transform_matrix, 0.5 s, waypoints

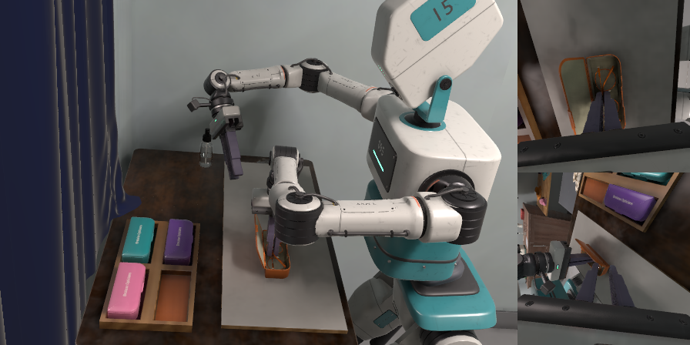R 455 -206 161, -24 67 -70, 24 -66 -71, 24. L 355 -42 38, 0 1 -100, -100 -1 0, 4. Base. Camera 541 1197 940, -9 -87 -48, -99 5 10
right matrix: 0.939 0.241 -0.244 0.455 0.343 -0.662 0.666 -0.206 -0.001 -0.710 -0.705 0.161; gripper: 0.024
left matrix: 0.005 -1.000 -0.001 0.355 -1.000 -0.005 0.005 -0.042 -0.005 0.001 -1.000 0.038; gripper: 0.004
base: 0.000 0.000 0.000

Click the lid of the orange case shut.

right matrix: 0.939 0.242 -0.244 0.455 0.344 -0.662 0.666 -0.206 -0.001 -0.710 -0.705 0.161
left matrix: 0.006 -1.000 -0.001 0.355 -1.000 -0.006 0.004 -0.042 -0.004 0.001 -1.000 0.043; gripper: 0.019
